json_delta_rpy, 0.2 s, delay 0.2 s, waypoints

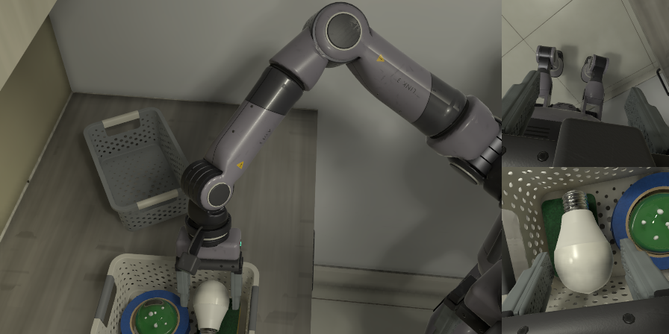R 482 -401 70, 22 27 -94, 73 -68 -2, 72. L 402 -34 351, 0 0 -100, 0 -100 0, 94. Camera 719 -13 882, -43 -52 -74, -78 63 1

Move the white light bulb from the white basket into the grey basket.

{"right": {"position": {"x": 3.2, "y": 3.2, "z": -12.1}, "rotation": {"roll": 0.1, "pitch": 0.1, "yaw": 0.0}, "grip": 0.70}, "left": {"position": {"x": 0.0, "y": -0.1, "z": 0.0}}}
